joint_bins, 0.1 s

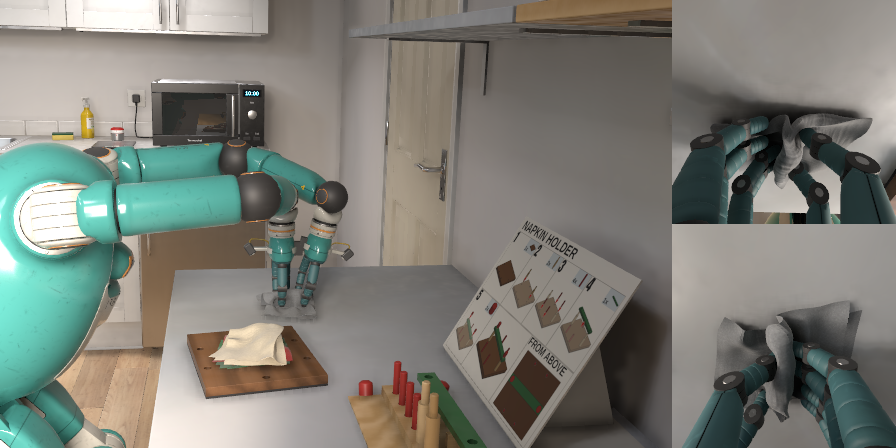R joints 123 27 -88 82 97 -79 -6, 498 75 18, 1 0 -100, 8 100 0, 0, tips 0 -7 147, 12 10 147, -12 9 148. L joints 120 41 -90 71 -69 88 -41, 549 71 24, -24 2 -97, -7 -100 0, 34, tips 0 26 146, 12 -25 147, -12 -25 146. Torso joints 357. Base. Camera 305 -1546 559, 19 96 -22, 98 -18 3

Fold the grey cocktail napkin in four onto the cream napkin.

128 128 128 128 128 128 128 0 128 128 128 128 128 128 128 128 128 128 127 128 126 128 129 127 69 128 128 128 128 128 128 128 128 128 128 128 128 128
